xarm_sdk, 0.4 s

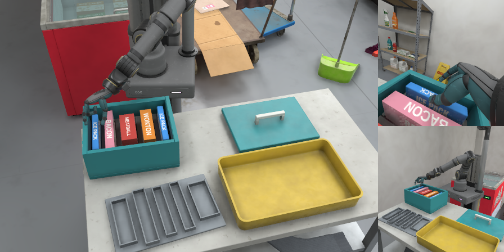R 495 -145 154, 60 -4 -80, 19 -96 19, 27, tips 11 13 105, 12 66 106, 6 38 53. Base. Camera 1433 187 1072, -71 -1 -71, -1 100 0
arm.set_servo_cartesian([494.8, -145.3, 153.9, 166.4, -34.6, 19.3])
arm.set_gripper_position(283)
arm.move_thumb(11.3, 12.7, 104.7)
arm.move_index(12.3, 66.2, 105.8)
arm.move_middle(5.5, 38.2, 52.7)
base.move(0.0, 0.0, 0.0)

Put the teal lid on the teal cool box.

arm.set_servo_cartesian([494.6, -145.4, 190.1, 166.3, -34.7, 19.3])
arm.set_gripper_position(175)
arm.move_thumb(12.8, 18.9, 104.7)
arm.move_index(12.8, 59.4, 105.8)
arm.move_middle(5.5, 37.6, 59.7)
base.move(-0.1, 0.1, 0.0)
